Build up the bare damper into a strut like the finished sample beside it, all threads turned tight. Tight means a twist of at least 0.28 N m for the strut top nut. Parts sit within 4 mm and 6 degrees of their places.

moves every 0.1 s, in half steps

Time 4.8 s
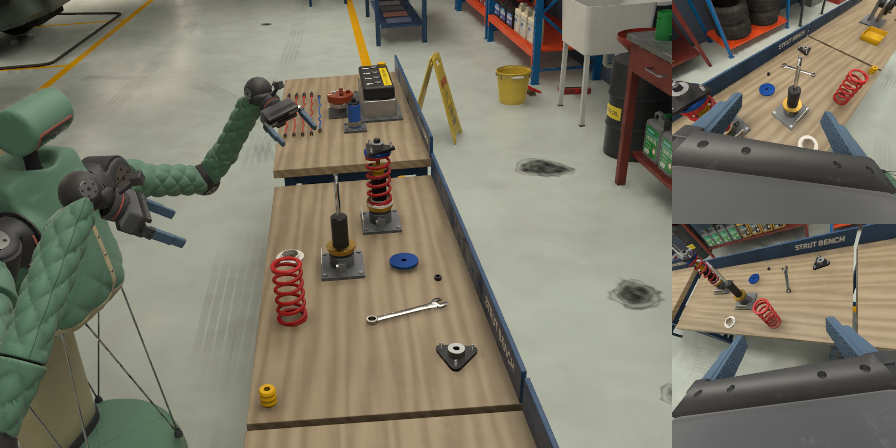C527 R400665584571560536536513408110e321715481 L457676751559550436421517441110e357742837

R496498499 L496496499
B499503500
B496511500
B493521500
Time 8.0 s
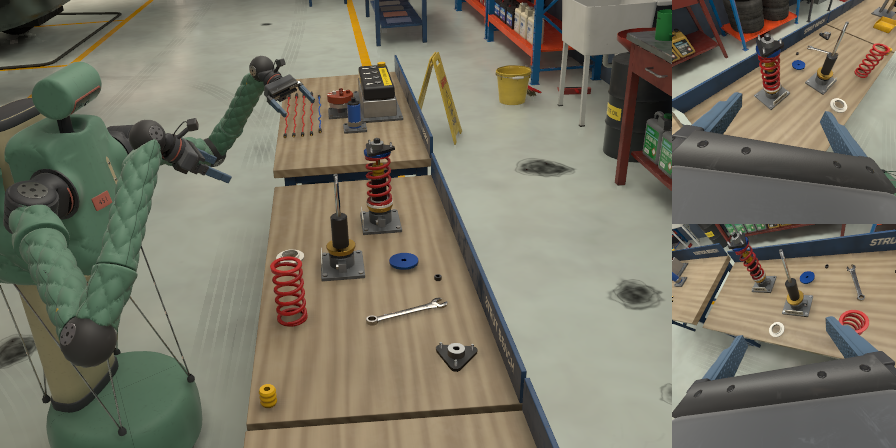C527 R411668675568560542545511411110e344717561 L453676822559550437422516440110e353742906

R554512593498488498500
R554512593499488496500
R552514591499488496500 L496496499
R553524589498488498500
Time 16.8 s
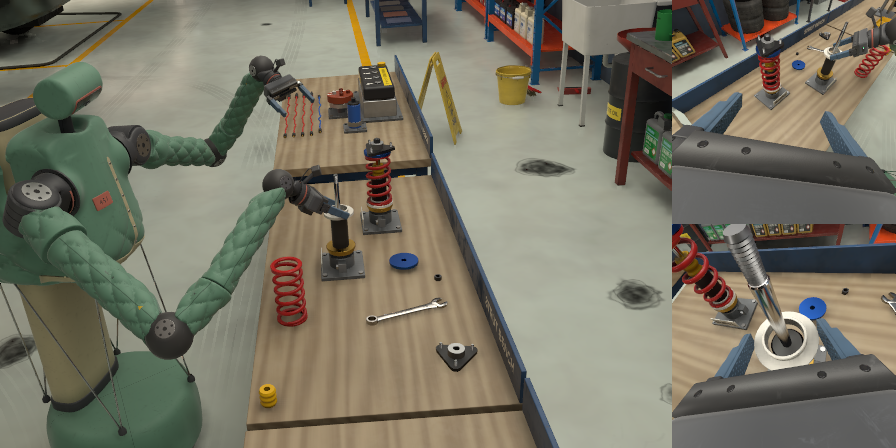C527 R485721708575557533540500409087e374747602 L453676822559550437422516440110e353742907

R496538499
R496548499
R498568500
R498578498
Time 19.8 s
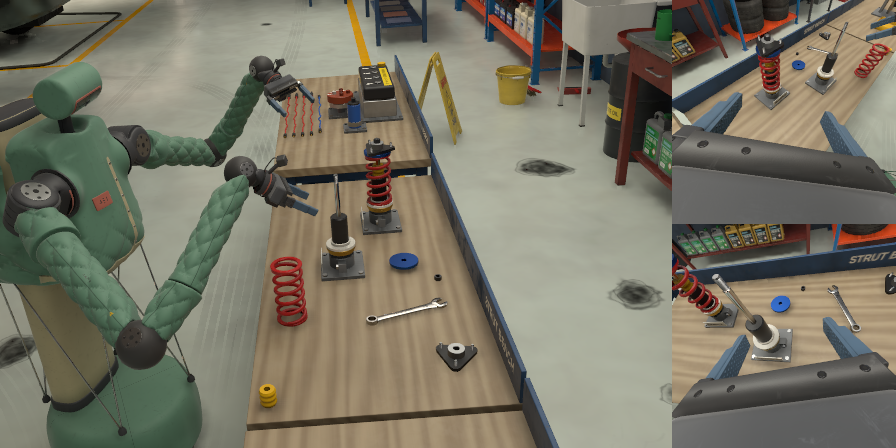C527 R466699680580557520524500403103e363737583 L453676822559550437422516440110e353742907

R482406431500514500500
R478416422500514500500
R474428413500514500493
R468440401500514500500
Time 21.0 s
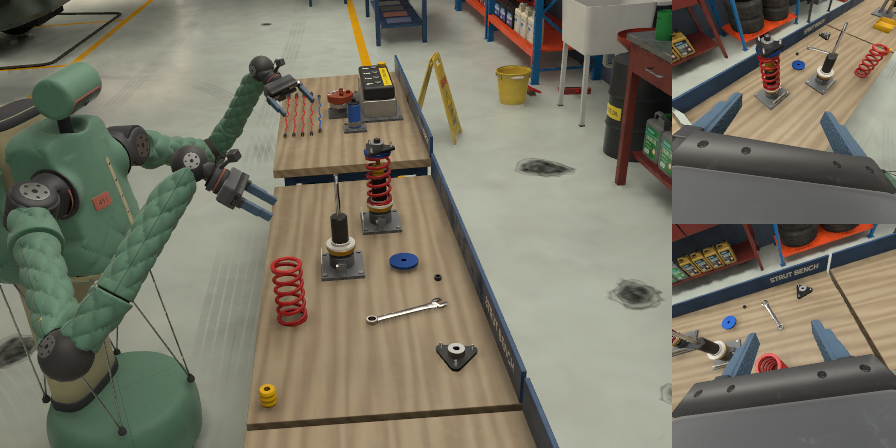C527 R446674618582557495494500400074e329722555 L453676822559550437422516440110e353742906

R459498387500514500494
R460498389500514500500
R460498389500514500494
R461500387500514500500
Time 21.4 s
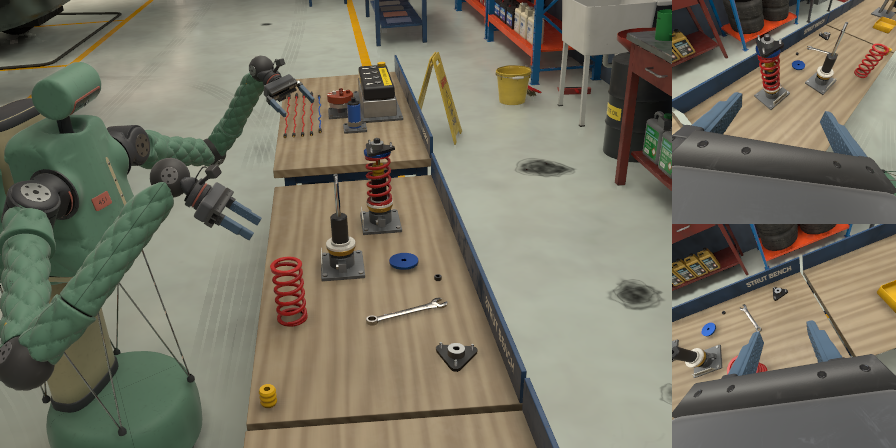C527 R438675594581558487484500401062e311720547 L453676822559550437422516440110e353742906

R459506387500514500493
R462520390500516500500e410484479
R467538395500516500500
R478564413500512500500
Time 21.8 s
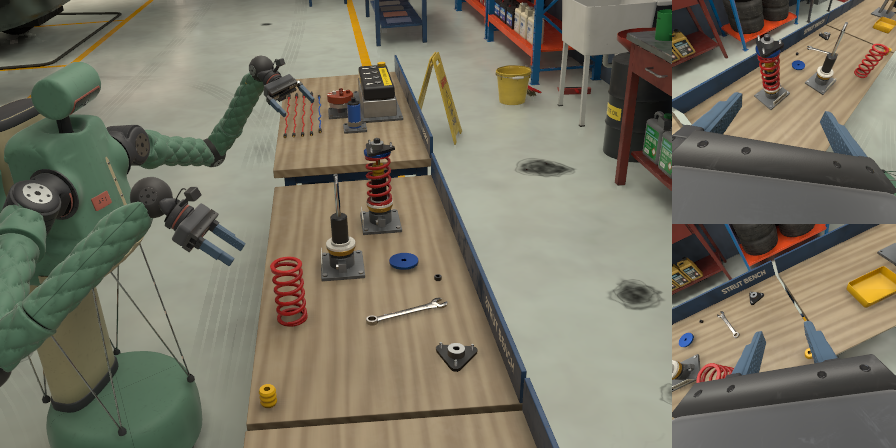C527 R431679572579558479474500403055e291716542 L453676822559550437422516440110e353742906

R488588432
R499604457
R505606478
R508612491
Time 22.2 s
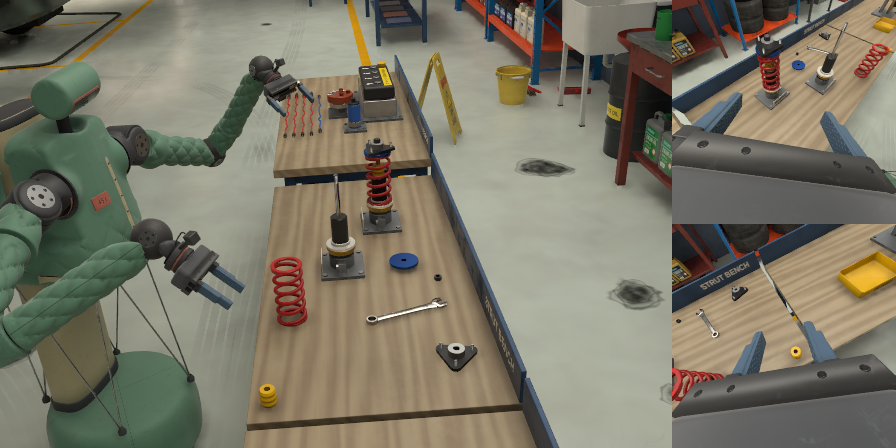C527 R430700562578558477472500404055e276717542 L453676822559550437422516440110e353742906

R509610496
R511612496
R513610497e496534509
R513614497
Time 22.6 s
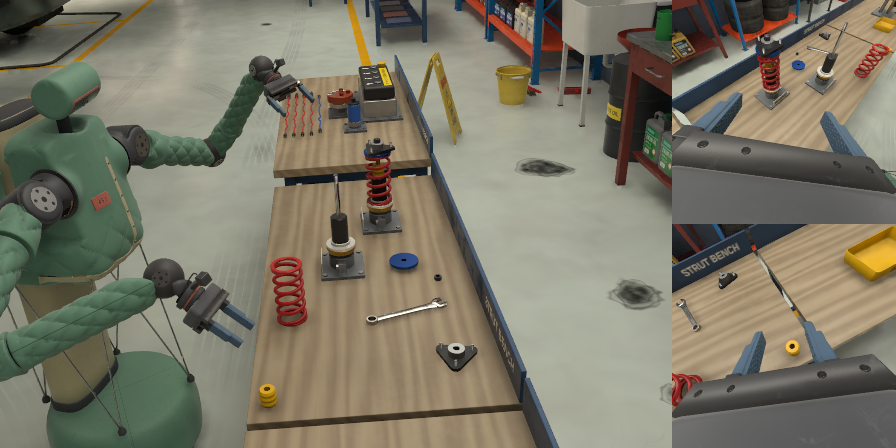C527 R433724560578558477471500404055e271723543 L453676822559550437422516440110e353742906

R511610496
R511608496
R511596496
R506568499
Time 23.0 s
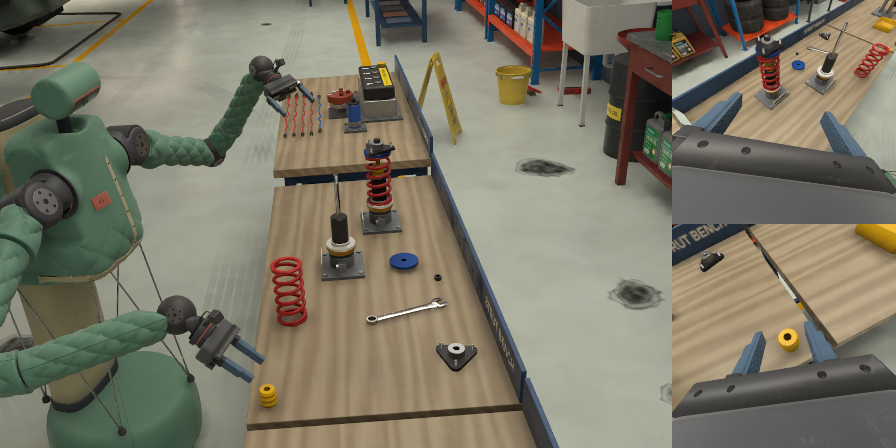C527 R436747560578558477472500404055e271731546 L453676822559550437422516440110e353742906

R502542498
R500518500
hold
hold
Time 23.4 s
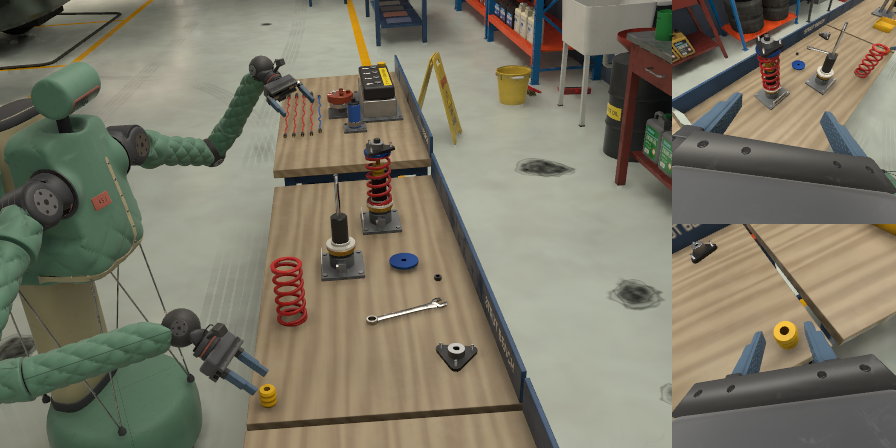C527 R436753559578558477472500404055e271734547 L453676822559550437422516440110e353742906

hold
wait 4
R504504499
R509512498
R513524497e519518506
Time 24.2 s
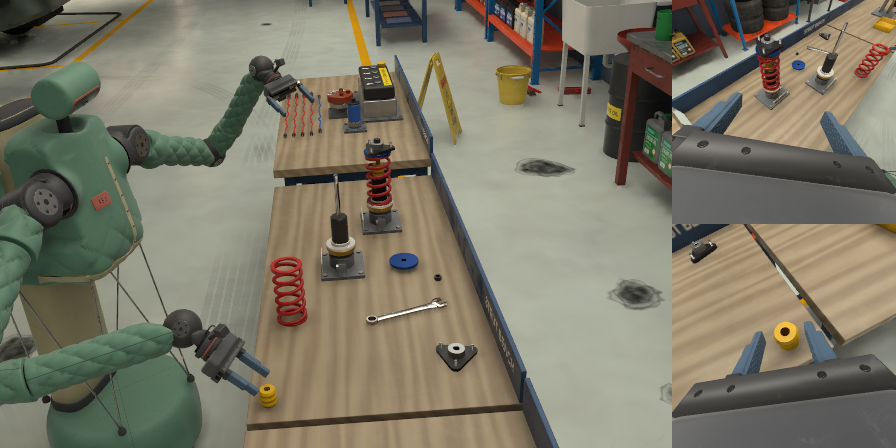C527 R438754559578558477472500404055e272735547 L453676822559550437422516440110e353742906

R515532495
R517536496
R517534496
R513528495
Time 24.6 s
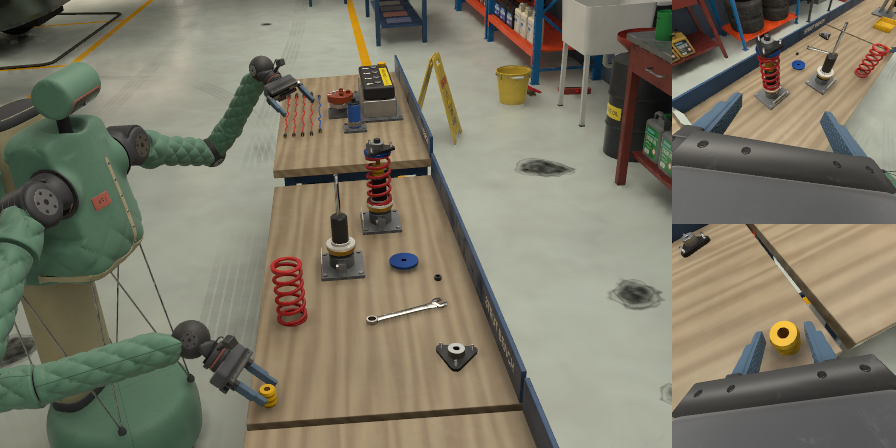C527 R441762558578558477472500404055e275740549 L453676822559550437422516440110e353742906

R509518498
R504508499
hold
hold
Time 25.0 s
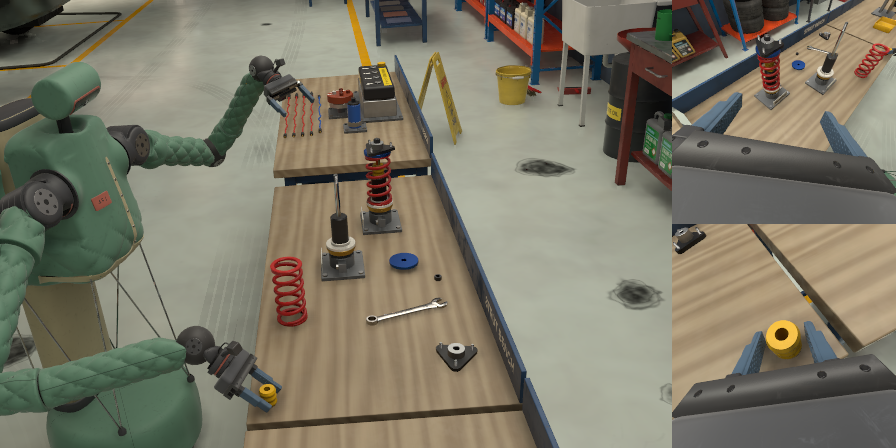C527 R443765558578558477472500404055e276742550 L453676822559550437422516440110e353742906

R498498500500500500477
hold
hold
R498496500
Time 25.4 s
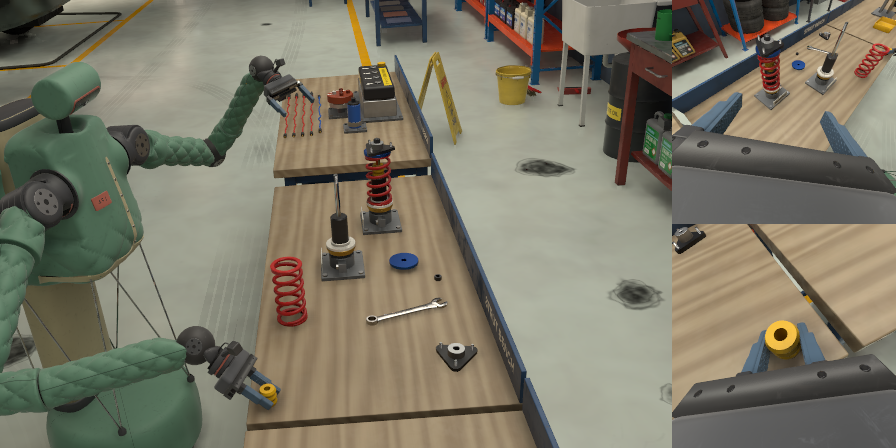C527 R443765558578558477472500404038e276742550 L453676822559550437422516440110e353742906

R498494500
R498482500
R498468502
R501442513
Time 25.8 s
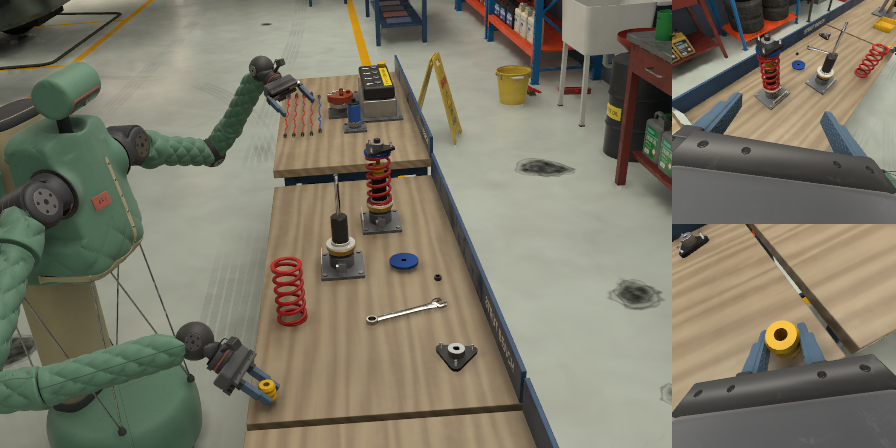C527 R443760558578558477472500404037e276741549 L453676822559550437422516440110e353742906

R506422530500496498500
R515420556500492500500
R522428578500488500500e552504505
R527438594500486500500e561512509
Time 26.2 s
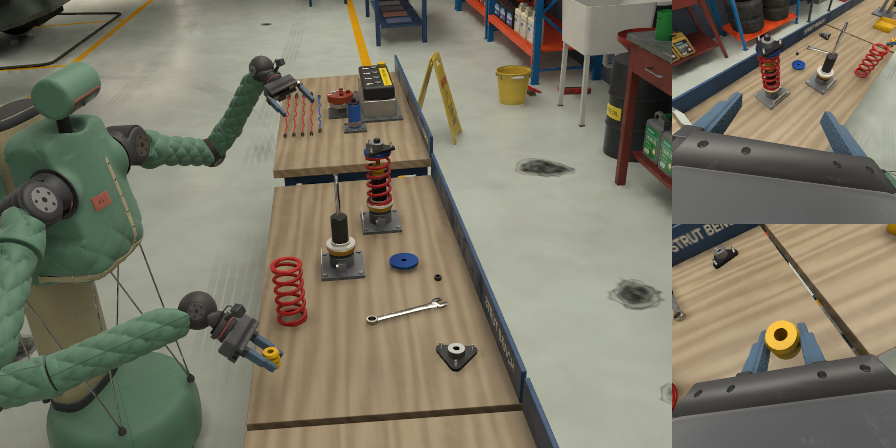C527 R447745571580558482477500403037e283740549 L453676822559550437422516440110e353742906

R526444598500486500500e566518514
R526446598500486500500e570522517
R526446598500486498500e573518520
R527446596500486498500
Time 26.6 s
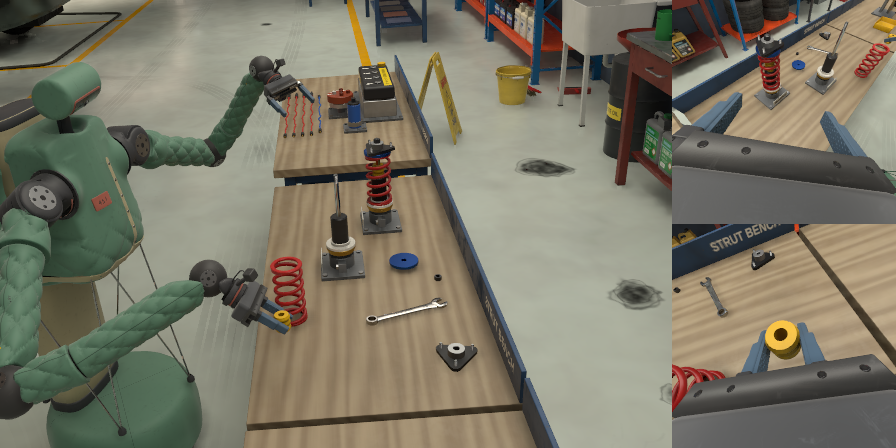C527 R453734592581557489487500401037e296743552 L453676822559550437422516440110e353742906

R527446596500488500500
R526448598500488500500
R524448597500486500500
R524446597500486500500
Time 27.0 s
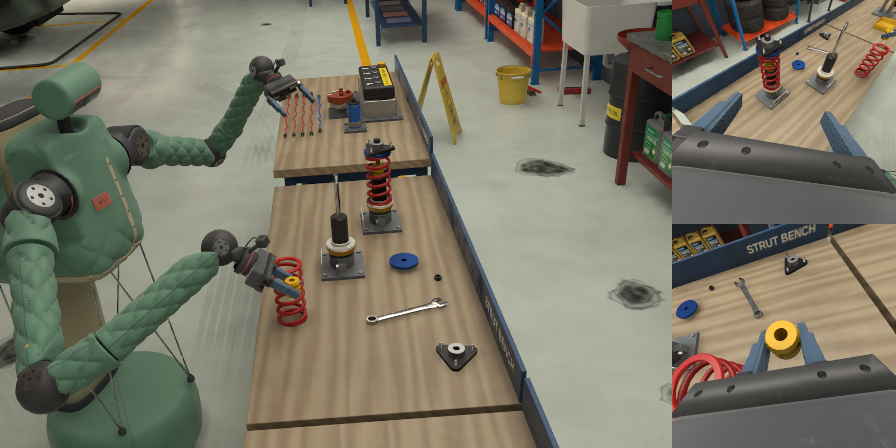C527 R459724613582558497497499400037e313745557 L453676822559550437422516440110e353742906

R525446595500486500500
R525446595502486498500
R525448593502486498500e584492536
R525446595500486498500
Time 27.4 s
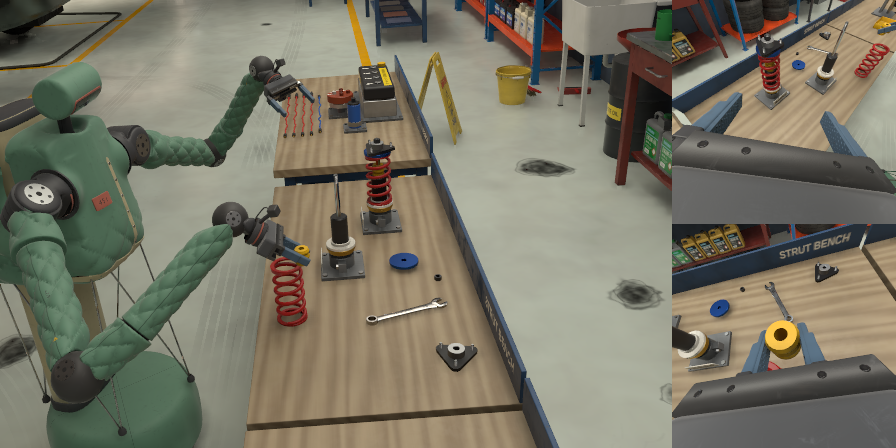C527 R465713633582557505507500400037e330744564 L453676822559550437422516440110e353742906

R524446597500486500500
R526446598500488500500
R525446595500488500500
R523446595500486500500
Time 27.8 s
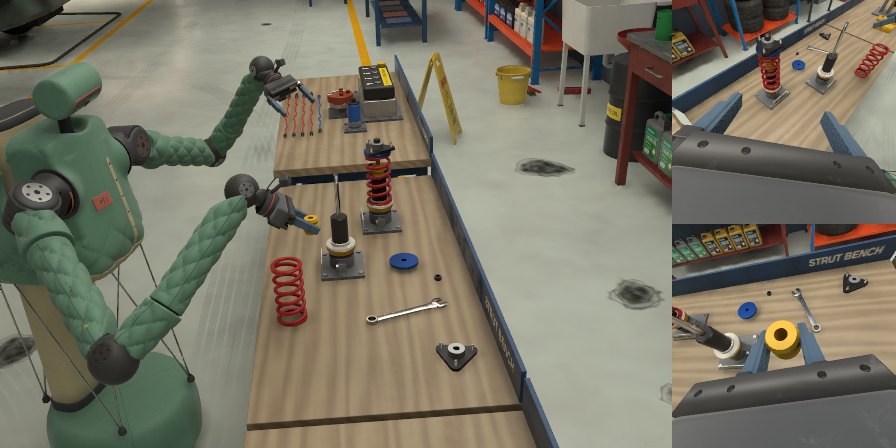C527 R471702654581558513516500401037e349741573 L453676822559550437422516440110e353742906

R523446595500486498500
R525446595500486498500
R524446597500486500500
R524446597500486500500
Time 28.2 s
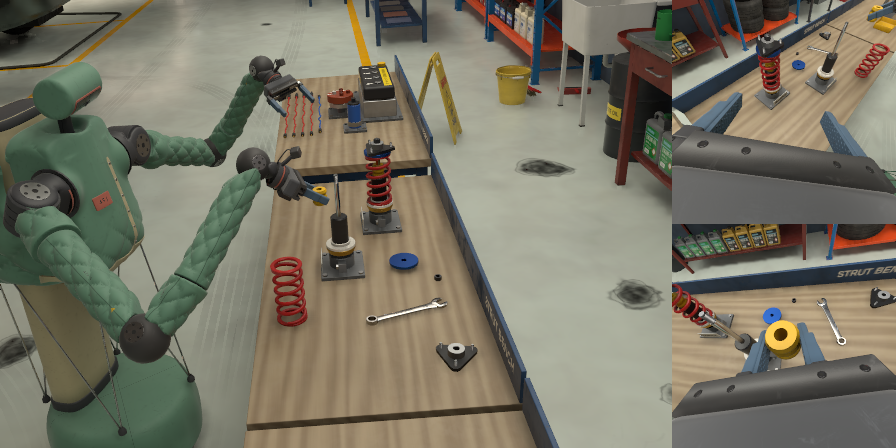C527 R477692674579558521526499403037e366735585 L453676822559550437422516440110e353742907

R524452597500488498500
R525460602502488498500
R525470603502486500500
R524486597500486500500
